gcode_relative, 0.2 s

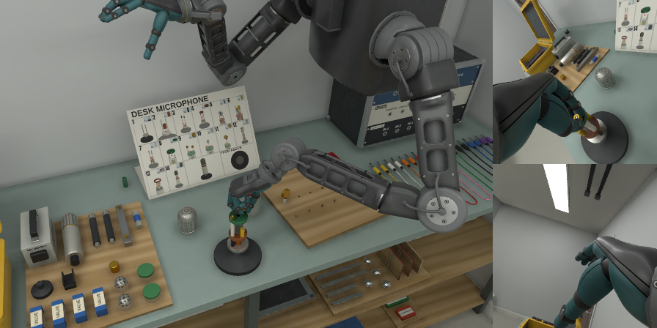R 582 -62 629, 76 30 -57, 61 -7 79, 96, tips 15 -12 123, 21 106 124, 4 106 125, -13 107 122. L 376 113 183, 1 1 -100, -92 39 0, 2, tips 15 -37 124, 25 -55 126, 6 -54 125, -10 -41 58. Base. Camera 734 885 1009, -33 -71 -62, -91 41 2

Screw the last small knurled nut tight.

T2 G91 G1 X-0.1 Y0.1 Z-0.5 A0.1 B0.1 C-21.9 S0.0
T2 M100 (ring) 0.0 -0.8 -1.2
